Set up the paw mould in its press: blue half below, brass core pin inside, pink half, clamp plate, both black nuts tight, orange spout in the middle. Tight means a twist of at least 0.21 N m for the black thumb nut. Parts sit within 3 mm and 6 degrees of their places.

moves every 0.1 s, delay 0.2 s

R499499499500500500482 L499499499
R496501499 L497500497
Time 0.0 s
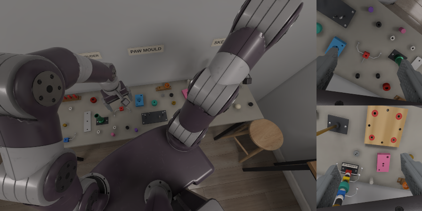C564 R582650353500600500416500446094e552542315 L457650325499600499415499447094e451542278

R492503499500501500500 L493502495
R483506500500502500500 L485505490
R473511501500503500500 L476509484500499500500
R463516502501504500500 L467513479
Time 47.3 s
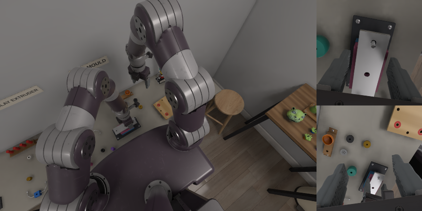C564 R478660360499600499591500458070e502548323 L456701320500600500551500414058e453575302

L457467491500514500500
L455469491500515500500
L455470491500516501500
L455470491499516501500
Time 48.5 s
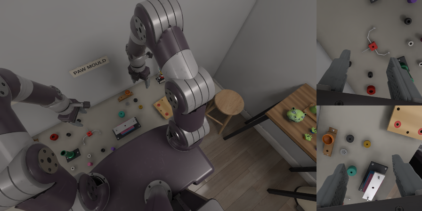C564 R478660360499600499591500458070e502548323 L402661311501600501488501401058e420546275

L455470492500515501500
L456471492499515501500
L462475493499513501500
L469479494500511501500
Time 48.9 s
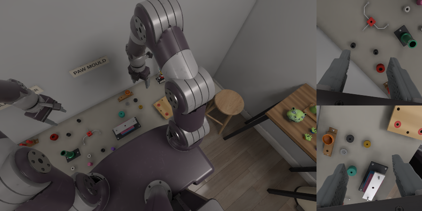C564 R478660360499600499591500458070e502548323 L382648308501600501465501406058e415544268

L479485496500508501500
L488491497500505501500
L495496498
L499498499
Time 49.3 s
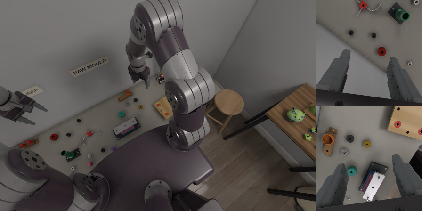C564 R478660360500600499591500458070e502548323 L370640306500600501452501412058e412544266

hold
hold
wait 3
R502499500
L502499500
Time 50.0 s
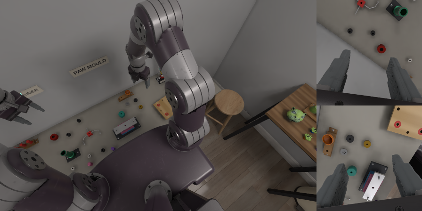C564 R478660360500600499591500458070e502548323 L369640305500600501451500413058e411544265

hold
L501499499
hold
B500496500
B500485500
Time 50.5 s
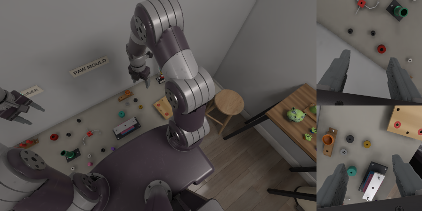C564 R478660360500600499591500458070e502548323 L369640305500600501451500413058e411544265

R502500500 B500470500
B500457500
B500448500
B500444501
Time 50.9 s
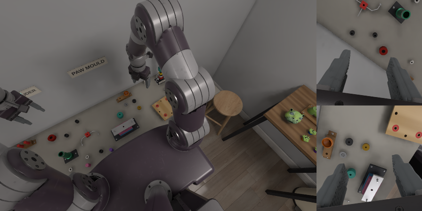C564 R480660361500600500591500458070e508548327 L371640306501600501451501413058e417544269

B500445501
B499453500
B499466500
L497500496500500499500 B500481500
